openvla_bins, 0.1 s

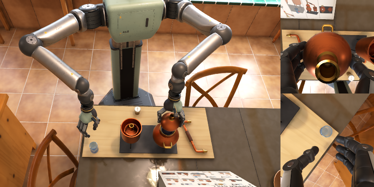R -271 199 1306, -3 80 59, -71 40 -58, 38, tips 0 -29 145, 23 27 146, 0 27 146, -23 27 147. L 156 143 1261, -5 80 60, -100 -6 -1, 93, tips 0 56 145, 23 -51 147, 0 -55 147, -23 -47 147. Base. Camera 2164, 5 -56 -82

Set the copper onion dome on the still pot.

128 128 128 128 128 128 77 128 128 128 128 128 128 128 128 128 128 128 128 127 131 133 125 129 127 159 128 128 128 128 128 128 128 128 128 128 128 128 128 128 128
